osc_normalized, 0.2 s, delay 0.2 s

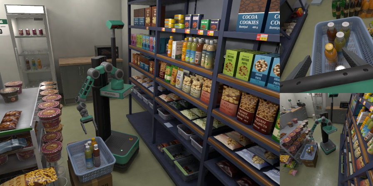R 73 -542 735, 64 -36 -68, -50 -87 0, 95. Camera 1086 -1813 1698, -36 87 -35, 92 38 1

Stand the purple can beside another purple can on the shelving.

[-0.142, 0.021, -0.127, 0.008, 0.009, -0.051, -0.73]
